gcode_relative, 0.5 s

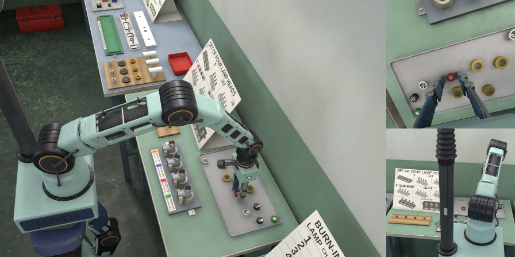R 598 -18 32, -1 0 -100, -4 100 0, 39. Base. Camera 203 -697 1182, 20 65 -73, 97 -25 4

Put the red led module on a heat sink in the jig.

G91 G1 X0.0 Y0.0 Z0.0 A0.0 B0.0 C0.0 S12.5
